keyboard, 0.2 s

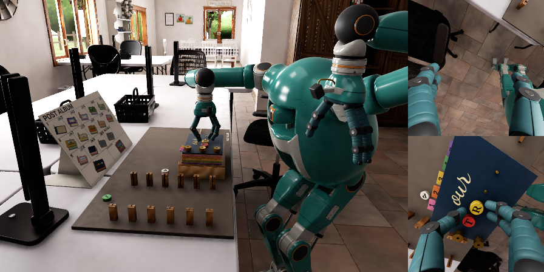R 9 397 1037, 2 100 -1, 90 -1 43, 35, tips 0 -26 145, 12 24 146, -12 28 146. L 282 222 555, 0 100 0, -35 0 94, 126, tips 0 75 145, 12 -74 147, -12 -74 147. Base. Camera 1275, 0 35 94, 100 -1 0

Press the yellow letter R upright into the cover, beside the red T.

R> f1 middle 0 -2 0
